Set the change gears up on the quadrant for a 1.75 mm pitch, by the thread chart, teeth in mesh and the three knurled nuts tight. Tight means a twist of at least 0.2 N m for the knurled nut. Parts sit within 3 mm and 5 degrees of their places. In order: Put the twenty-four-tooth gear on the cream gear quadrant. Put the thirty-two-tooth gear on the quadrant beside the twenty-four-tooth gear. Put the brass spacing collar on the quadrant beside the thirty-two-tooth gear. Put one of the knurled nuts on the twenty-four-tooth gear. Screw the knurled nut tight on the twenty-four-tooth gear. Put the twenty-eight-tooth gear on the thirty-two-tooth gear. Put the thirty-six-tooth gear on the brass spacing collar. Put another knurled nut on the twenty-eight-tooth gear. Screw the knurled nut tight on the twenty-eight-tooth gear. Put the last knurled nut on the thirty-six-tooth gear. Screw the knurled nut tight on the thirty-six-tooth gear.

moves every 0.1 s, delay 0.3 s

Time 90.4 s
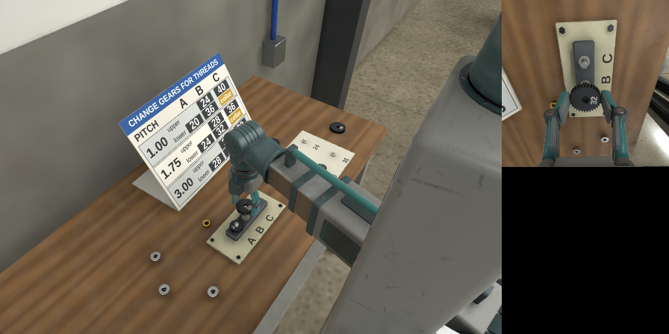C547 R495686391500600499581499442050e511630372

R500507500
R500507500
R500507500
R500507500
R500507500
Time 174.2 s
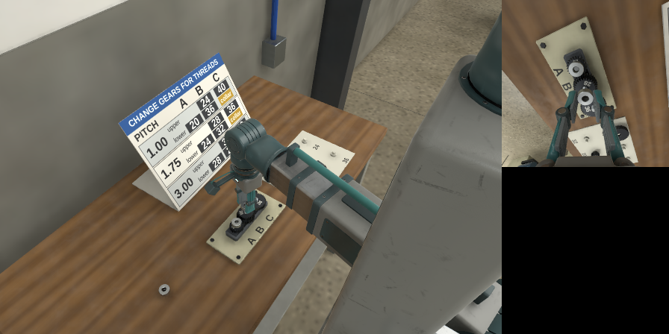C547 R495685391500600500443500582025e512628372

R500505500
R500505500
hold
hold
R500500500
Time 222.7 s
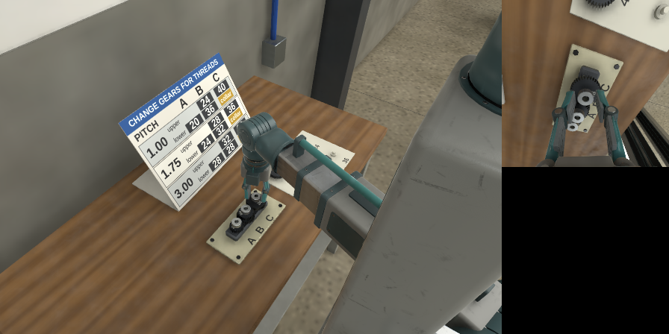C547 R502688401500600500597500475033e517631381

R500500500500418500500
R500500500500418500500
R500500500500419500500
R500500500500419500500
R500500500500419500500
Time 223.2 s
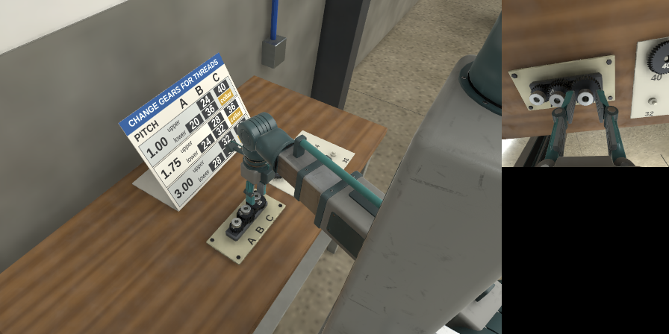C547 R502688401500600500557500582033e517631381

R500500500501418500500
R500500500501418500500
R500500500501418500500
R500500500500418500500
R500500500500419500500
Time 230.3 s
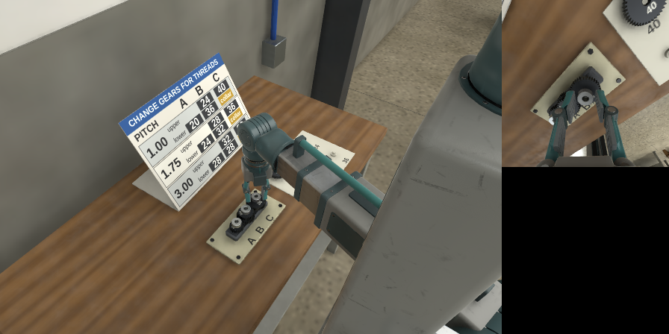C547 R502688401500600500596500529033e517631381

R500500500500419500500
R500500500500419500500
R500500500500418500500
R500500500500418500500
R500500500501418500500
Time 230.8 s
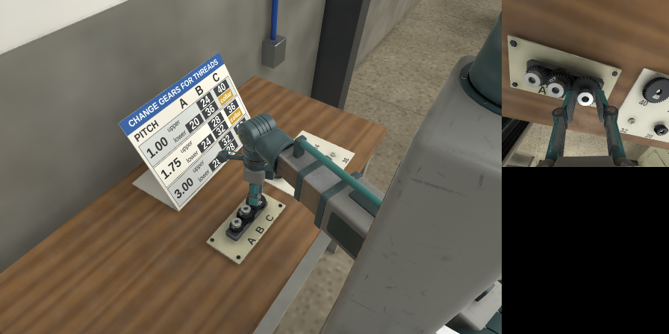C547 R502688401500600500517500598033e517631381

R500500500501418500500
R500500500500419500500
R500500500500419500500
R500500500500422500500
R500500500500436500500
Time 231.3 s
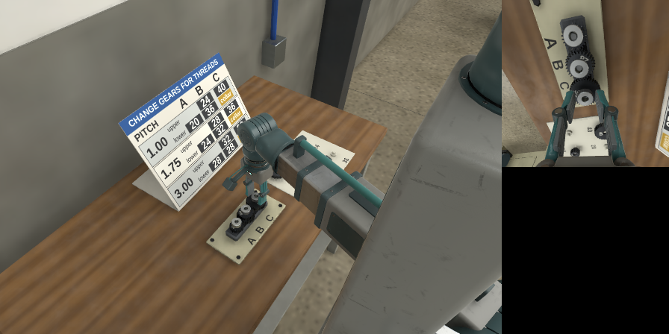C547 R502688401500600500420500560033e517631380

R500500500500454500482
R500500500500474500500
hold
hold
hold
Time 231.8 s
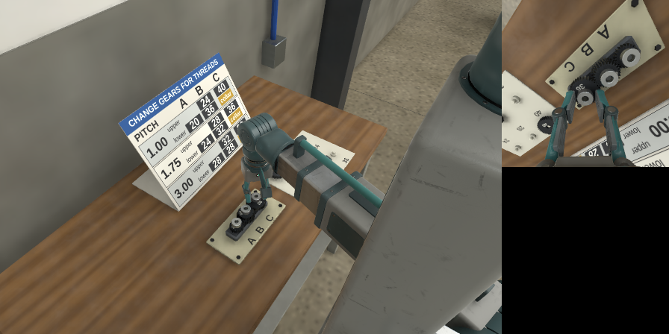C547 R502688401500600500405500469033e517631381

hold
hold
hold
R500500500500523500500
R500500500500546500500
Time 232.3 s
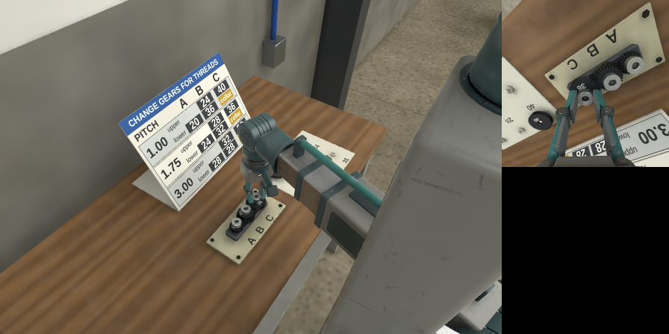C547 R502688401500600500409500459025e517631381

R500500500500566500500
R500500500500573500500
R500500500500576500500
R500500500500577500500
R500500500500577500500
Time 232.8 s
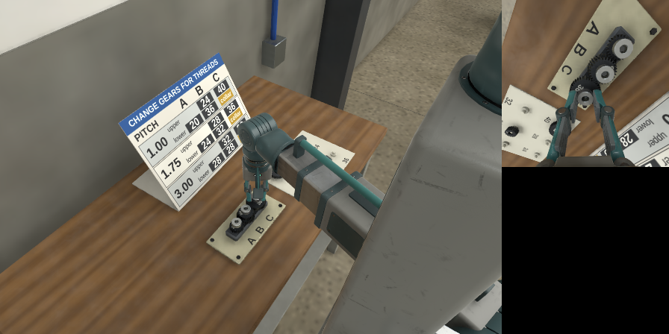C547 R502688401500600500400500504025e517631381

R500500500500577500500
R500500500500577500500
R500500500500578500500
R500500500500578500500
R500500500500578500500
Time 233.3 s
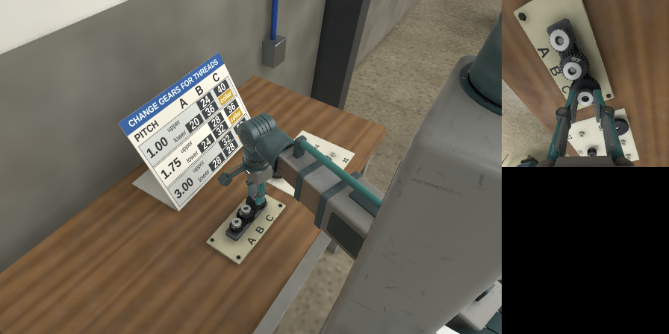C547 R502688401500600500452500588025e517631381

R500500500500577500500
R500500500500577500500
R500500500500577500500
R500500500500578500500
R500500500500578500500
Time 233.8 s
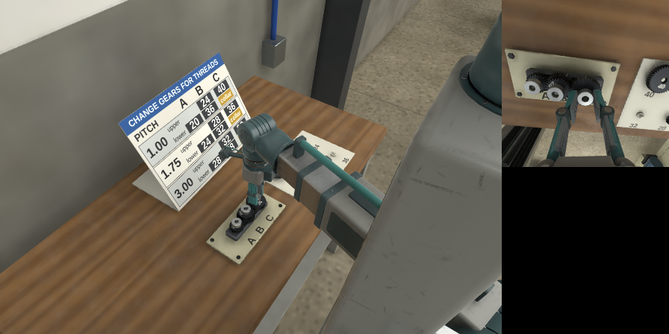C547 R502688400500600500543500590025e517631380

R500500500500578500500
R500500500500577500500
R500500500500577500500
R500500500500577500500
R500500500500578500500
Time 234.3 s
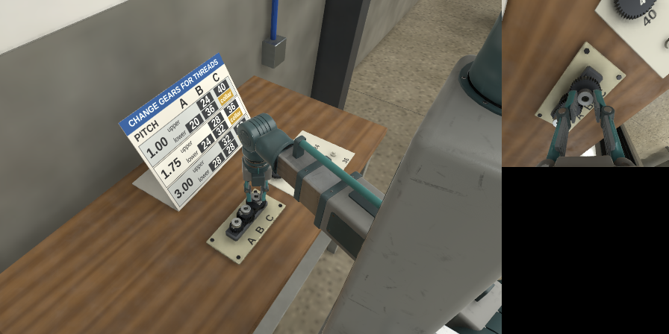C547 R502688400500600500600500497025e517631381

R500500500500578500500
R500500500500578500500
R500500500500577500500
R500500500500577500500
R500500500500577500500
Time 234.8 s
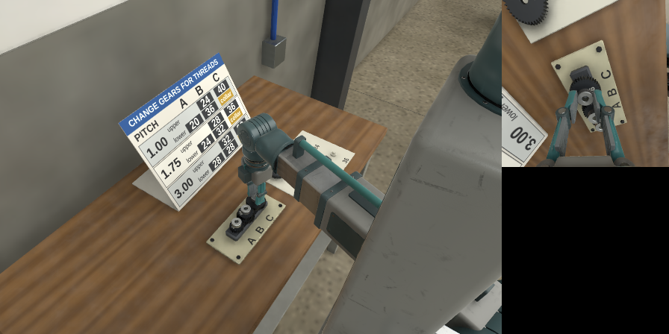C547 R502689400500600500548500412025e517631381

R500500500500574500500
R500500500500554500500
R500500500500532500500
hold
hold
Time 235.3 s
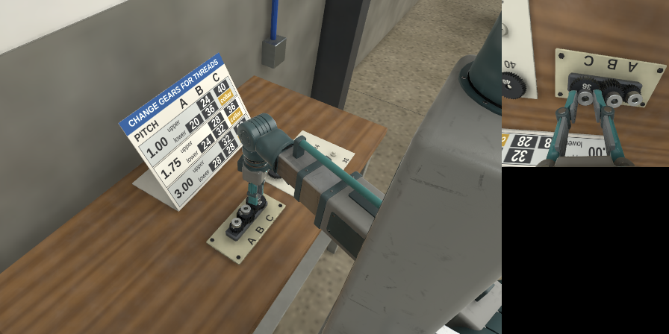C547 R502689401500600500450500413025e517632381

hold
hold
R500500500500500500515
R500500500500500500508
hold
hold
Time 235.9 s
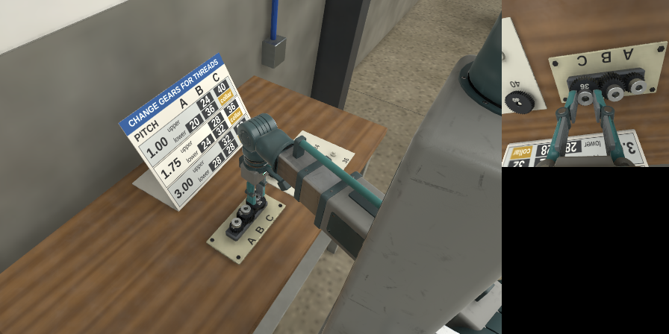C547 R502689401500600500435500424025e517632381

R500500500500496500500
R500500500500475500500
R500500500500452500500
R500500500500432500500
R500500500500423500500
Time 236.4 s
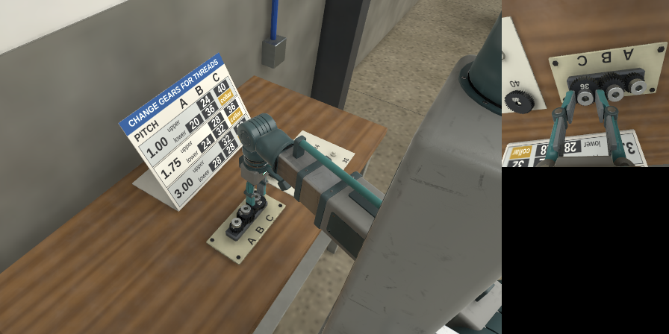C547 R502689401500600500435500424033e517632381

R500500500500420500500
R500500500500419500500
R500500500500419500500
R500500500500418500500
R500500500500418500500
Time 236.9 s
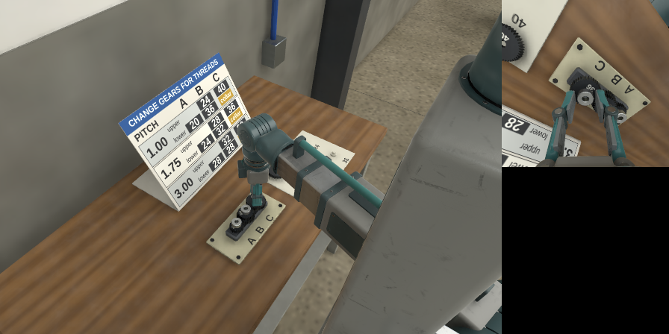C547 R502689401500600500522500402033e517632381

R500500500500418500500
R500500500500419500500
R500500500500419500500
R500500500500419500500
R500500500500418500500
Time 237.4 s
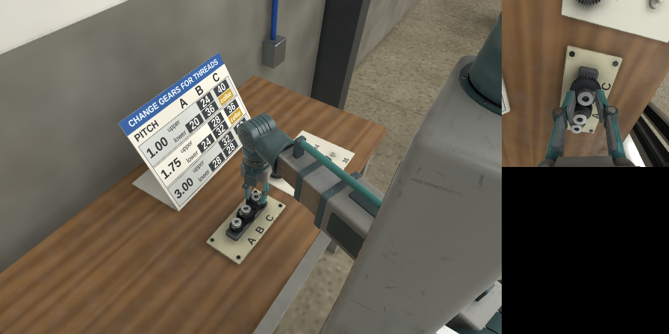C547 R502689401500600500597500475033e517632381

R500500500500418500500
R500500500500418500500
R500500500500418500500
R500500500500419500500
R500500500501419500500
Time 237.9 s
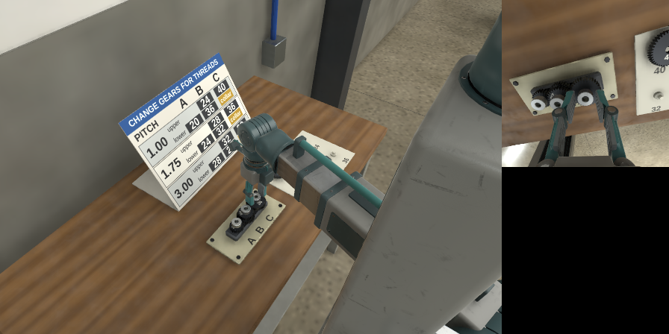C547 R502689401500600500566500575033e517632381

R500500500501419500500
R500500500501418500500
R500500500500418500500
R500500500500418500500
R500500500500419500500
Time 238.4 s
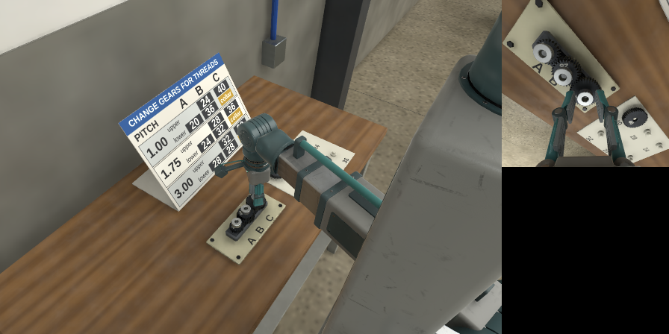C547 R502689401500600500474500597033e517632380

R500500500500419500500
R500500500500421500500
R500500500500436500500
R500500500500454500482
R500500500500474500500
